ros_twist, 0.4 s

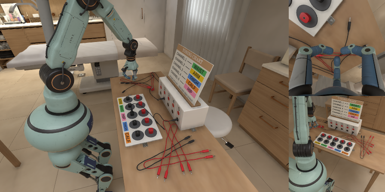R 361 237 107, -1 8 -100, -27 96 8, 21, tips 0 -19 132, 16 9 133, -15 10 132. Base. Camera 232 -704 612, 18 80 -57, 97 -24 -2

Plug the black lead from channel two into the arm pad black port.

twist: {linear: {x: -0.062, y: 0.045, z: -0.036}, angular: {x: -0.21, y: 0.36, z: 1.10}}
gripper: {position: 0.021}
thumb: {thumb_x: 0.000, thumb_y: 0.000, thumb_z: 0.000}
index: {index_x: 0.000, index_y: 0.000, index_z: 0.000}
middle: {middle_x: 0.000, middle_y: 0.000, middle_z: 0.000}
cmd_vel: {linear: {x: 0.000, y: 0.000}, angular: {z: 0.000}}
